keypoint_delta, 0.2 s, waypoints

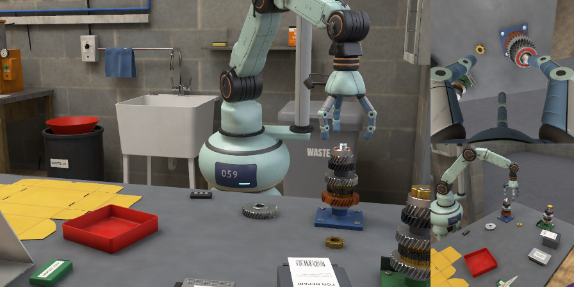R 309 236 1177, 0 100 -1, 86 0 51, 99, tips 0 -58 146, 50 29 147, -50 29 146. Base. Camera 487, 0 22 98, 100 1 0

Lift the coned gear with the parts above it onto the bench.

R513497540495501503505499502t500500500i500500500m500500500 B500500500
